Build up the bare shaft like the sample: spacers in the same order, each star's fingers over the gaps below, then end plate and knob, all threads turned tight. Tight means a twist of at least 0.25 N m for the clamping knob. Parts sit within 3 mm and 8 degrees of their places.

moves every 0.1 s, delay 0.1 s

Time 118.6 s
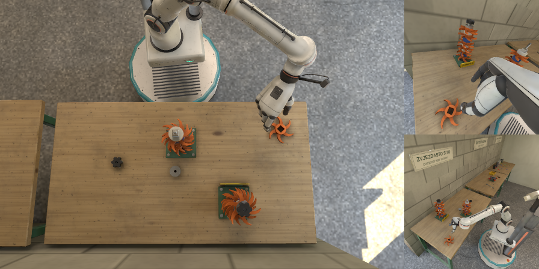C580 R579759309524594475429500429050t522517677i521616678m509562605r486557594l470555585e495690405

R532541500499493499500
R521548500
R511550500500498498500
R504543500
R500533501
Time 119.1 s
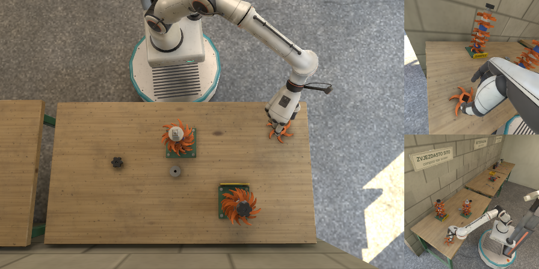C580 R589781309526594477434500425050t522517677i521616678m509562605r486557594l470555585e503696402

R499518501
R499507501
hold
hold
R499506501t500505500i501495500
R499513501
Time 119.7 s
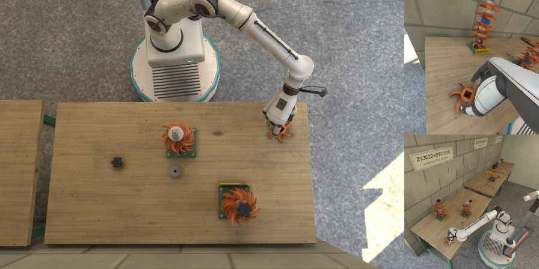C580 R590789309527593477434500425049t522518677i521614678m509562605r486557594l470555585e505698401

R499519501t500505500i500495500
R499518501i500497500
R499514501t500512499i501488499m500500497r500500497l500500498
R500508501t500501500i500498500m499500500r500500499l501500500
R499503501t500499500i500502500m500500501r500500501l500500501
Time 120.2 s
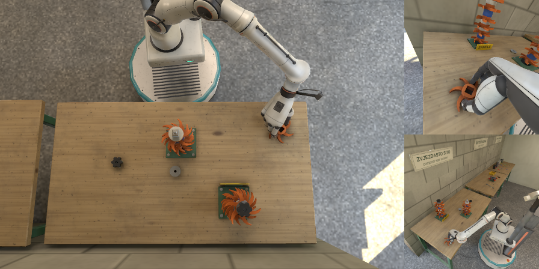C580 R590798309527593477434500425033t522528676i522603678m509562604r486557593l470555584e507700400

Rm500500502l500500501
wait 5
R499498500
hold
hold
hold
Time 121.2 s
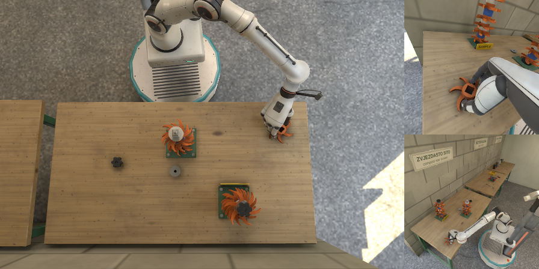C580 R590798309527593477434500425039t522525677i522608678m509562606r486557594l470555585e507700400

Rt500507500i500495500
R500500501t500513500i500490500
Rt500512500i500489500
Rt500503500i500497500r500500499
Rt501515496i502484496m500500497r500501497l501500498
Rt503530491i504470491m500499495r500500496l501501496
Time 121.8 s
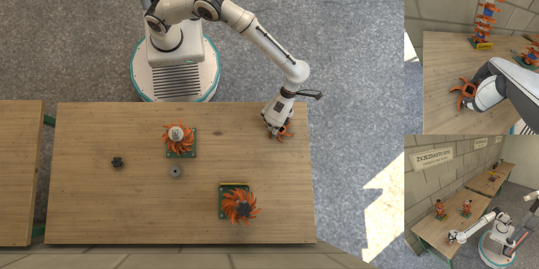C580 R590798309527593477434500425027t521533677i522602678m509562605r486557594l470555584e507700400

Rt504537488i505464488r500500496
Rm500500495r500500496l501501496
Rt503538488i504462488m500500495r500500496l501501497
Rm500500496r500500496l501501497
R498497500m500500496r500501496l500501497
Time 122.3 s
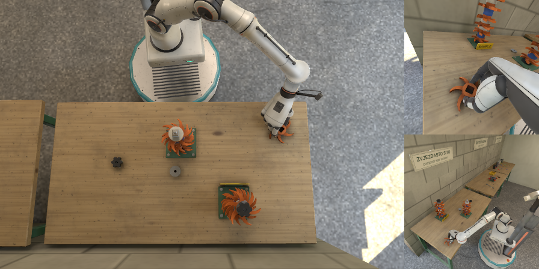C580 R590798309527593477434500425024t521536676i521600678m509561597r486557587l470557578e507700400

R497488500i506463488m500500496r499501496l500500497
R495477500t504536489i506465489m500500496r499501496l500501497
R485468498500502500500t503534489i505467489m500501496r499501496l500501497
R472465496500505500500t503533490i505467490
R462465495500506500500i505468490m500502498r500502498l500501498
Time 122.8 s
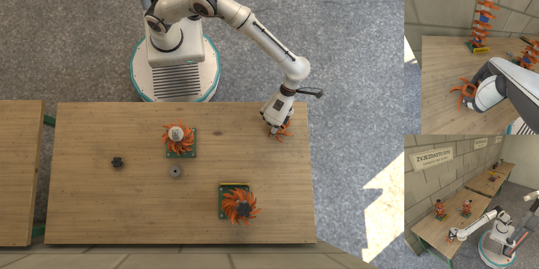C580 R583786308526593476432500427024t521535676i521599678m509562590r486558581l469559573e501695402

R457467494500507500500r500502499
R455468493500508500500
R456468493500508501500
R457467494500507501500
R457466495500507501500
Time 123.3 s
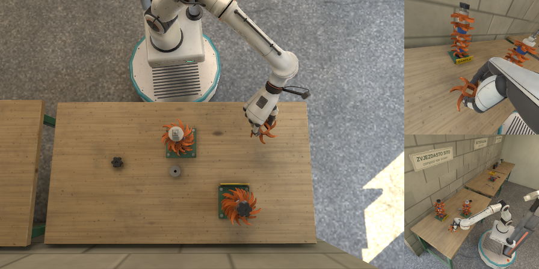C580 R560769304523593473423500436025t521535676i521600678m509563589r486560580l469559572e486685406

R457464495500508501500
R458464496500508501500
R459464496500507501500
R459462496500507501500
R461462497500507500500
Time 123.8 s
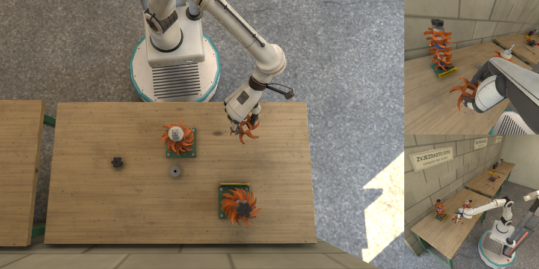C580 R537750301519593470415500447025t521535676i521600678m509563589r486560580l469559572e474680412

R462462498500508500500
R460460498500508501500
R461461498500507501500
R460462497500507501500
R459464497500508501500
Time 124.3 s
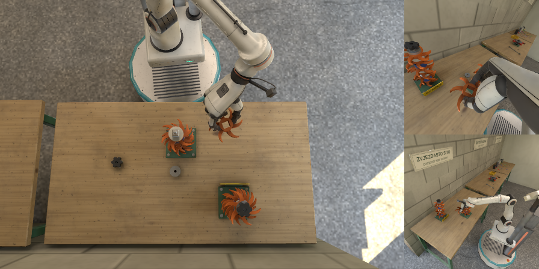C580 R519731300516593468410501457025t521535676i521600678m509563589r486560580l469559572e467678416

R457468496500509501500
R454471495500510501500
R450477493500511501500
R449485492500512501500
R448494491500513501500
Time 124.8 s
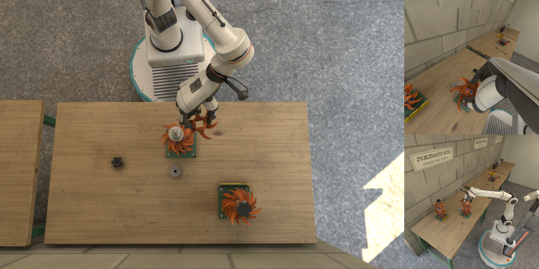C580 R491716297509593466403501476025t521535676i521600678m509563589r486560580l469559572e461677417

R451500491500513501500
R463508493500510501500
R479512496500506501500
R490509498
R497503500
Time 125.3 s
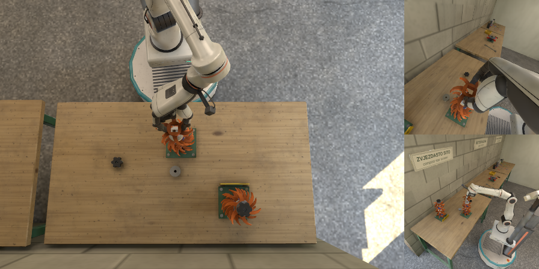C580 R475720293504594465400501490025t521535676i521600678m509563589r486560580l469559572e460677416

hold
hold
R499507500499501500500
R499516500
R500521500
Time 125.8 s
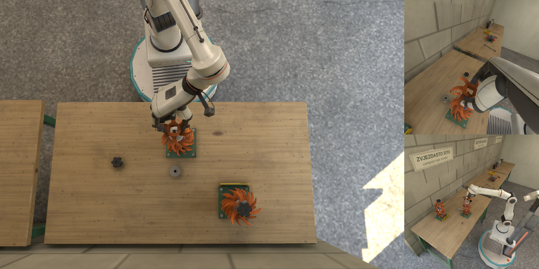C580 R474723293503593464400500491025t521535676i521600678m509563589r486560580l469559572e460677417

R500520500499501500500
R499518501
R499514501
R499512501
R499511501
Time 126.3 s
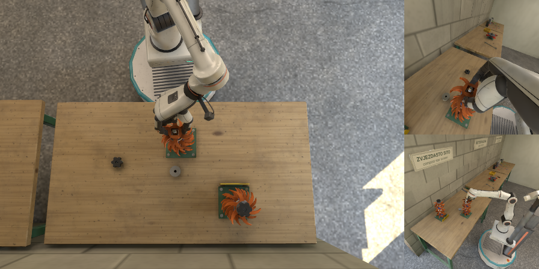C580 R475732293503593463400500492025t521535676i521600678m509563589r486560580l469559572e460677417

R499510501t502533490r500501499
R499507501
R499504501
hold
hold
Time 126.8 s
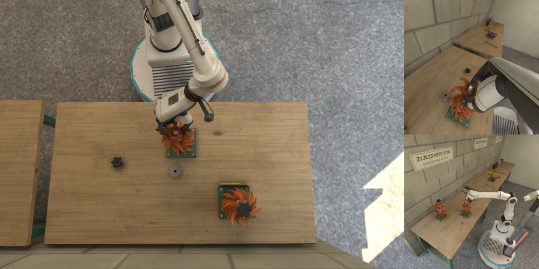C580 R474736293503593463400500492025t521535676i521600678m509563589r486561579l469560572e460676417

hold
Rt501517496i503483496
R499499500t499500500i500499500
R499498500t500499500i500501500
Rt500499500i499501500
R500498501t500499500i500502500
R500497501t500498500i500502500
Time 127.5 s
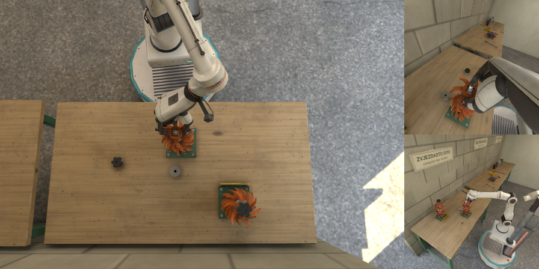C580 R474736293503593464400500492029t520533677i521602678m509563589r486561579l469560572e460677417

R499490501t501490500i501509500m500499506r500498505l501498505
R499482501t501486500i500513500m500498510l500498505
R499479501t501488500i500510500m500498511r500498510l501497508
R499481500i500504500m500500508l500499505
R499488500t500498500m500501506l500500504
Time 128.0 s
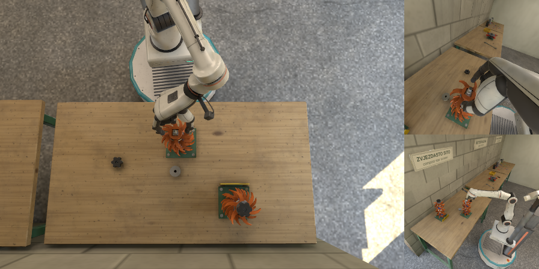C580 R474729293503593464400500492048t521519677i521615678m509561600r486558588l469556579e460677417

Rr500500503l501500502
Rr500500503l501500502
Rl501500502
Rr500499502l500499502
hold
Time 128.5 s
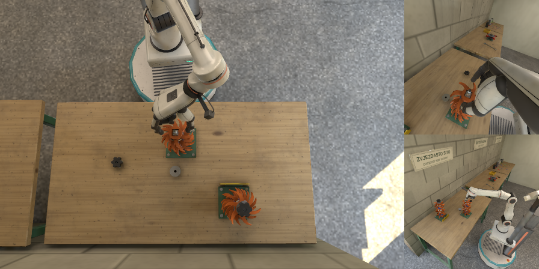C580 R474727293503593464400500492050t521518677i521615678m509562605r486558593l470556583e460677417

Rt500499500i500502500
Rt500492501i500510501
Rt500480501i500522501
Rt500473500i500523500
Rt500477498i500521497
Rt500487497
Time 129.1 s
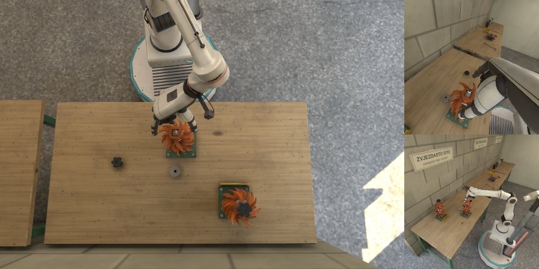C580 R474727293503593464400500492087t521493677i521641679m509562605r486557594l469555584e460677417

hold
hold
hold
Rt502499500
Rt500499500
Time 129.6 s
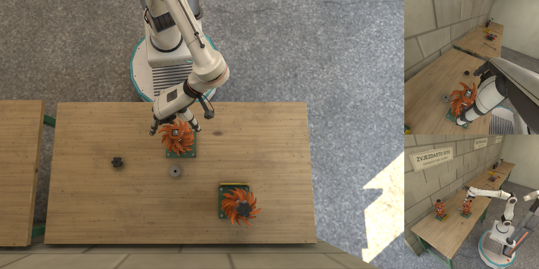C580 R474727293503593464400500492098t521485675i521647677m509562605r486557594l469555584e460677417

hold
hold
R499489500500499500500t500511501i500494501
R497479499500497500500t500517501i500488501
R490477495500491500500t500515501i500489501
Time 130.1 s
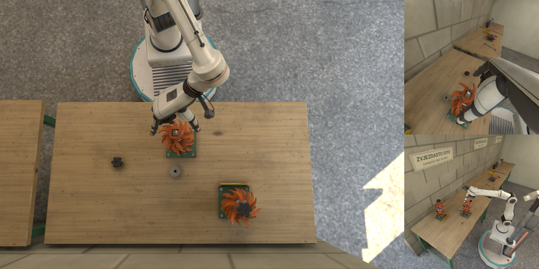C580 R474724293503593464400500491089t521491676i521640679m509562605r486557594l469555584e460677417

R483484491500485500500t500513500i500492499
R479492488500482500500t500513500i500492499
R479499488500482499500t500514500i500490499
R479501488499482499500t500512500i500489500
R479500488499482500500t500510496i500487500
